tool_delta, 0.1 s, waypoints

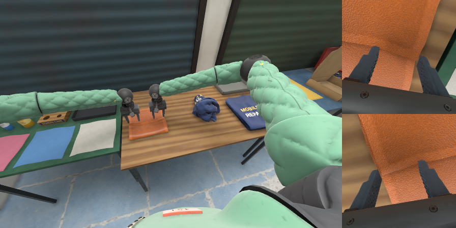R -87 641 595, 0 100 -1, -97 0 -25, 59. L -258 639 551, 0 100 0, -97 1 -25, 60. Base. Head -14 46. Camera 1506, 0 72 69, 100 0 0

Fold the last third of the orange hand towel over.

R484499491500499495500 L484502491500500495500 B500500500 E497500
